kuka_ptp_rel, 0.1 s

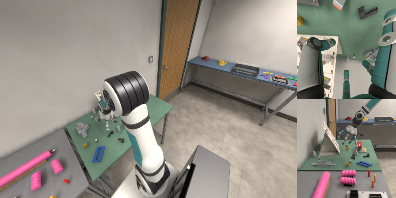R joints 12 12 123 -1 15 -49, 599 -114 138, 49 -11 -87, 71 63 32, 97, tips 0 -57 147, 113 -37 129, 33 46 147, -33 46 147, -113 -37 129. Torso joints 673. Base. Camera -7 117 771, 47 -63 -63, -80 -60 0

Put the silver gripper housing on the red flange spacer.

PTP_REL {A1 -1.96, A2 1.63, A3 -2.04, A4 0.25, A5 0.21, A6 -2.97}
